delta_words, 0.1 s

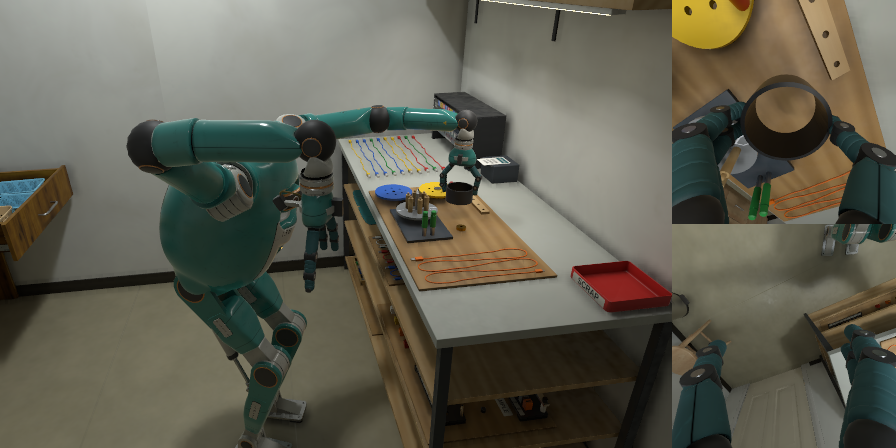R -42 489 819, 0 100 0, 22 0 97, 126, tips 0 -75 146, 12 74 147, -12 74 147. L 407 678 1605, -1 100 -1, 90 0 -45, 84, tips 0 54 145, 12 -47 147, -12 -47 146. Base. Camera 785, -1 45 89, 100 2 0

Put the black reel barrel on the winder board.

R right 0 L down 37 tipaway 0 close 15t500485500i500511499m500512499 B500500500
